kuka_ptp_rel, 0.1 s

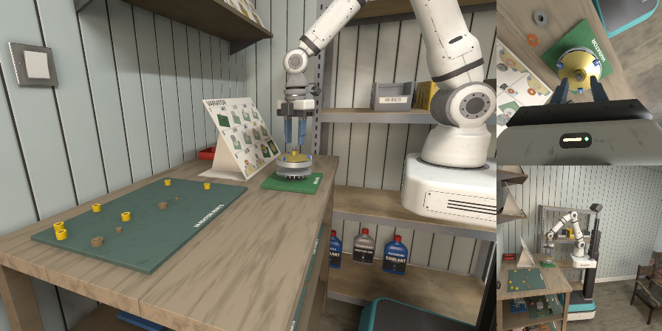R joints -20 18 119 0 44 -49, 472 149 979, -1 0 -100, -93 36 1, 42. Torso joints 507. Base. Camera 185 911 1117, 50 -83 -26, -86 -51 -2

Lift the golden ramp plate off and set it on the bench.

PTP_REL {A1 -0.03, A2 -0.09, A3 0.23, A4 -0.01, A5 -0.16, A6 0.04}
